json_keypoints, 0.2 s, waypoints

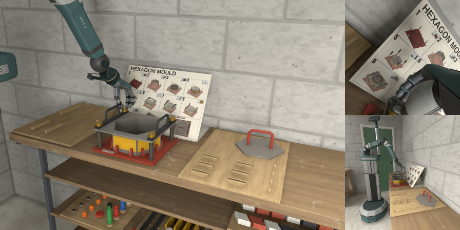R 256 593 125, 12 -1 -99, 19 98 1, 9, tips 27 42 118, 21 65 125, 5 67 125. Base. Camera 987 -431 553, -41 84 -35, 89 45 3
{"arm": {"points": [241.8, 593.8, 244.5, 252.9, 578.5, 125.1, 258.4, 607.1, 125.5], "thumb": [26.9, 41.9, 118.3], "index": [21.1, 65.2, 125.5], "middle": [4.6, 66.8, 125.1]}, "base": [0.0, 0.0, 0.000]}

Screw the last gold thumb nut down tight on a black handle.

{"arm": {"points": [255.4, 585.3, 238.4, 252.7, 567.3, 118.2, 265.1, 604.7, 118.8], "thumb": [15.3, 27.8, 124.4], "index": [21.1, 60.1, 125.5], "middle": [4.6, 61.7, 125.1]}, "base": [0.1, 0.0, -0.001]}
